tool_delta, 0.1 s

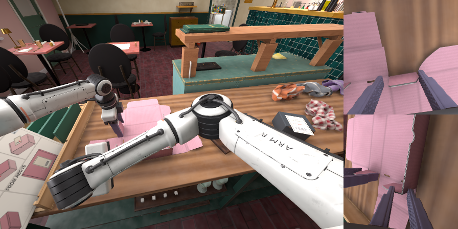R -214 447 253, -14 76 63, 16 65 -74, 27. L -252 471 426, -3 99 15, -21 -15 97, 74. Base. Head -12 42. Camera 516, 0 67 74, 100 0 0

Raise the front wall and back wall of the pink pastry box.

R502505508499500500499 L500498501501500500499 B500500500
